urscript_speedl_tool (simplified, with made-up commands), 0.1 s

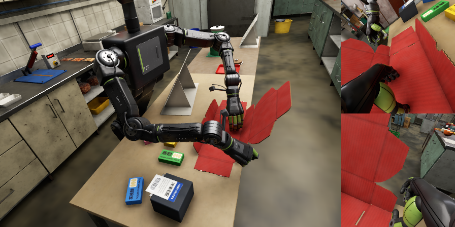R 198 627 557, 9 92 39, 91 9 -41, 27, tips 16 18 107, 16 76 107, 6 43 74, -10 40 66, -22 39 60. L 225 659 813, 0 100 -1, 10 1 99, 74, tips 15 -2 124, 21 -91 125, 4 -91 125, -13 -92 122, -27 -93 108. Base. Camera 1455, -8 56 82, 99 14 0

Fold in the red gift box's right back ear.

right: speedl(in_tool([0.066, -0.067, 0.072, 0.00, -0.06, -0.05]), a=5)
right: rq_move(183)
right: set_thumb([0.000, 0.000, 0.000])
right: set_index([0.000, 0.000, 0.000])
right: set_middle([0.000, 0.000, 0.000])
right: set_ring([0.000, 0.000, 0.000])
right: set_little([0.000, 0.000, 0.000])
left: speedl(in_tool([0.000, 0.000, 0.000, 0.00, 0.00, 0.00]), a=5)
left: rq_move(60)
left: set_thumb([0.000, 0.000, 0.000])
left: set_index([0.000, 0.000, 0.000])
left: set_middle([0.000, 0.000, 0.000])
left: set_ring([0.000, 0.000, 0.000])
left: set_little([0.000, 0.000, 0.000])
set_base([0.000, 0.000, 0.00])
